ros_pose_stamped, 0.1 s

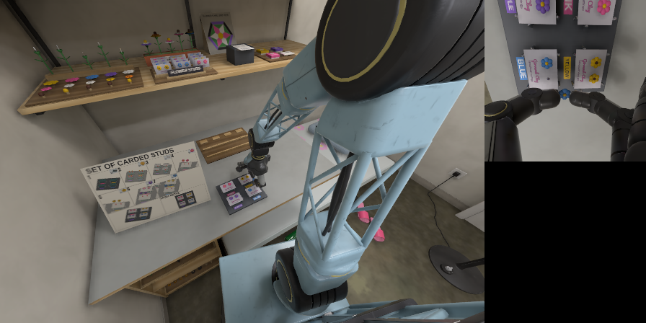R 492 19 844, 8 2 -100, 97 22 8, 11, tips 0 -19 158, 30 116 164, 0 16 161, -30 113 166. Base. Camera 18 186 1496, 67 -15 -72, -22 -98 0
pose: {position: {x: 0.4919, y: 0.0186, z: 0.8441}, orientation: {x: 0.623, y: 0.781, z: 0.031, w: 0.025}}
gripper: {position: 0.0114}
thumb: {thumb_x: 0.0000, thumb_y: -0.0190, thumb_z: 0.1576}
index: {index_x: 0.0303, index_y: 0.1165, index_z: 0.1641}
middle: {middle_x: 0.0000, middle_y: 0.0157, middle_z: 0.1607}
ring: {ring_x: -0.0303, ring_y: 0.1129, ring_z: 0.1659}
base: {forward: 0.0000, left: 0.0000, turn_left: 0.000}

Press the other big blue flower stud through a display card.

pose: {position: {x: 0.4700, y: 0.0215, z: 0.8380}, orientation: {x: 0.623, y: 0.781, z: 0.028, w: 0.021}}
gripper: {position: 0.0000}
thumb: {thumb_x: 0.0000, thumb_y: -0.0176, thumb_z: 0.1568}
index: {index_x: 0.0303, index_y: 0.1188, index_z: 0.1627}
middle: {middle_x: 0.0000, middle_y: 0.0127, middle_z: 0.1595}
ring: {ring_x: -0.0303, ring_y: 0.1136, ring_z: 0.1662}
base: {forward: 0.0001, left: 0.0000, turn_left: 0.000}
